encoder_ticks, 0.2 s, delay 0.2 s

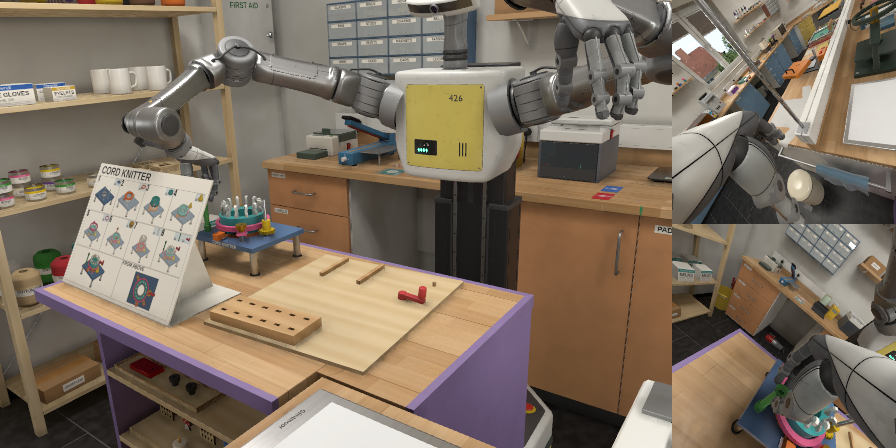R joints 100 68 -126 67 -53 105 0, 545 -460 1014, -5 0 -100, -100 -5 5, 17, tips 16 33 134, 26 66 136, 6 67 136, -11 43 71. L joints 90 77 -60 94 69 -102 74, 681 463 1276, 0 0 -100, -72 -69 0, 104, tips 9 10 133, 25 -112 135, 7 -113 135, -11 -113 131. Torso joints 713. Base. Camera 1480 651 1362, -77 -57 -30, -58 81 -5
3191,2823,610,2810,1443,3242,2045,17,16,33,134,26,66,136,6,67,136,-11,43,71,3069,2923,1363,3117,2832,888,2894,104,9,10,133,25,-112,135,7,-113,135,-11,-113,131,713,0,0,2048

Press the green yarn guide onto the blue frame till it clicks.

3191,2822,610,2809,1443,3242,2045,5,17,39,134,26,61,136,6,58,136,-11,43,71,3069,2923,1363,3116,2832,888,2894,104,9,10,133,25,-112,135,7,-113,135,-11,-113,131,713,0,0,2048
